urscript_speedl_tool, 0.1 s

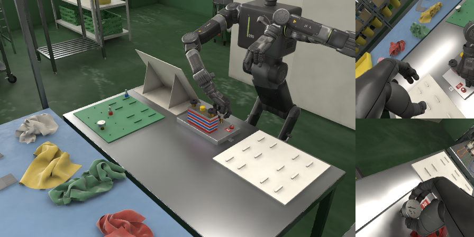R 206 891 1482, -1 100 1, 91 1 -41, 33, tips 13 22 124, 25 70 125, 7 71 125, -10 40 61, -21 40 55. L 324 583 1374, 0 100 1, 86 0 50, 46, tips 15 -16 124, 24 -77 125, 6 -78 125, -10 -40 66, -22 -39 59. Base. Camera 968, -1 52 85, 100 2 0

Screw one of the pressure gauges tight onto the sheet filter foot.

speedl(in_tool([0.003, -0.004, -0.001, 0.02, -0.01, 1.31]), a=5) # right
rq_move(209) # right
set_thumb([0.000, 0.000, 0.000]) # right
set_index([0.000, 0.000, 0.000]) # right
set_middle([0.000, 0.000, 0.000]) # right
set_ring([0.000, 0.000, 0.000]) # right
set_little([0.000, 0.000, 0.000]) # right
speedl(in_tool([0.008, 0.003, -0.003, 0.00, 0.00, 0.00]), a=5) # left
rq_move(133) # left
set_thumb([0.000, 0.000, 0.000]) # left
set_index([0.000, 0.000, 0.000]) # left
set_middle([0.000, 0.000, 0.000]) # left
set_ring([0.000, 0.000, 0.000]) # left
set_little([0.000, 0.000, 0.000]) # left
set_base([0.000, 0.000, 0.00])
